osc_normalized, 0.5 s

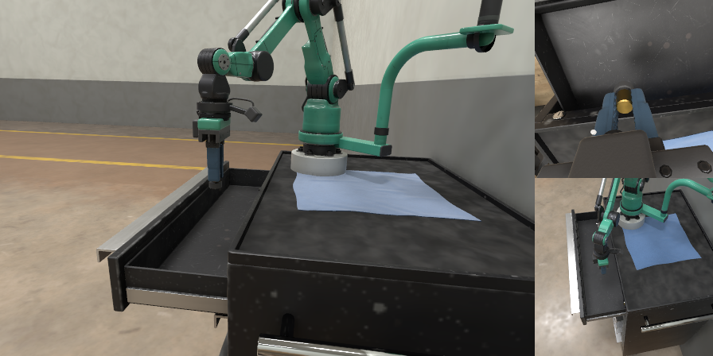R 353 95 171, 0 0 -100, -68 -73 0, 14. Camera 611 577 316, -59 -76 -27, -80 60 3

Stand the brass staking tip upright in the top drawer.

[0.120, -0.178, -0.611, 0.006, -0.011, -0.023, 1.00]
